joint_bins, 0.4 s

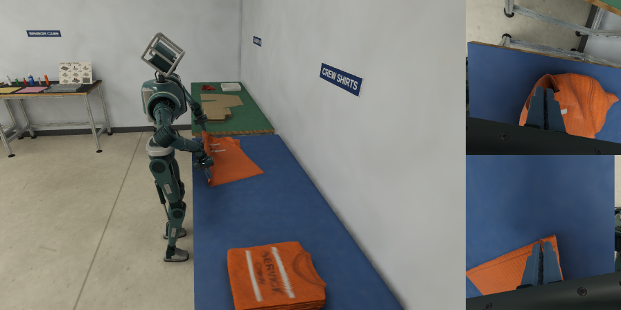R joints 61 86 -110 134 -149 52 -19, 282 -326 888, 29 0 -96, -96 -1 -29, 3. L joints 62 93 -109 130 -142 44 -31, 281 376 890, 29 0 -96, 96 0 29, 2. Torso joints 503. Base. Camera 236 -1674 1756, 12 87 -47, 99 -13 1

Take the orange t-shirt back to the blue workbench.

128 112 92 112 99 114 156 2 110 113 111 113 94 113 158 0 127 128 128 128
